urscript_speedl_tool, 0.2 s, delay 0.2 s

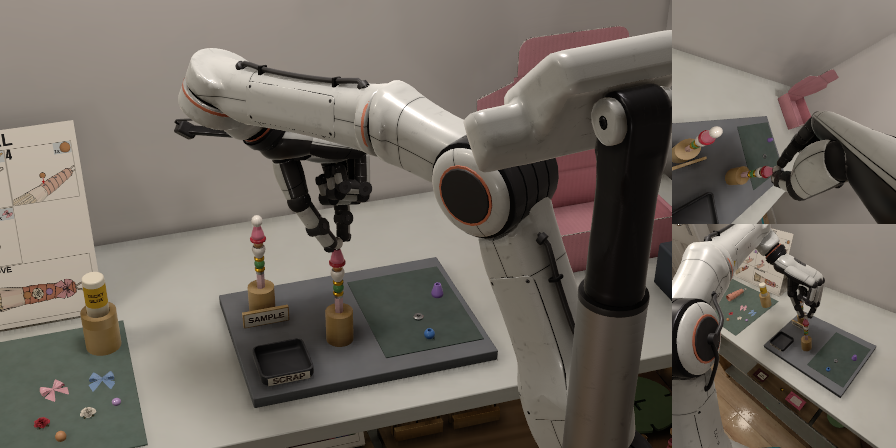R -21 817 1319, 26 94 -21, 65 -1 76, 0, tips 22 52 177, 23 81 179, 10 64 89, -14 61 80, -31 59 72. Camera 1016, -1 52 85, 100 3 0

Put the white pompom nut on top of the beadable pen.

speedl(in_tool([0.002, 0.001, -0.003, 0.33, 0.02, 0.85]), a=5)
rq_move(255)
set_thumb([0.000, 0.000, 0.000])
set_index([0.000, 0.000, 0.000])
set_middle([0.000, 0.000, 0.000])
set_ring([0.000, 0.000, 0.000])
set_little([0.000, 0.000, 0.000])
